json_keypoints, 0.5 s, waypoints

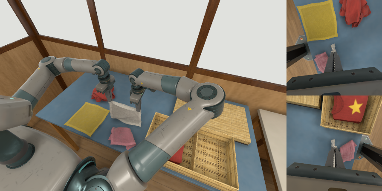R 529 -149 995, 0 0 -100, -100 -4 0, 5. L 528 64 996, -1 0 -100, 100 -4 -1, 3. Base. Camera 63 -366 1658, 64 26 -72, 38 -93 1
{"right": {"points": [528.8, -149.1, 1114.5, 541.7, -148.5, 994.6, 516.3, -149.4, 994.5]}, "left": {"points": [528.8, 63.8, 1115.5, 539.6, 63.4, 995.4, 516.5, 64.2, 995.6]}, "base": [0.0, 0.0, 0.000]}

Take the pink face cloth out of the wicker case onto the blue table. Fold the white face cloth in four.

{"right": {"points": [637.7, -149.7, 1002.6, 651.7, -149.3, 882.6, 624.8, -150.2, 882.5]}, "left": {"points": [637.3, 64.2, 1003.5, 647.0, 63.8, 883.5, 627.1, 64.5, 883.5]}}
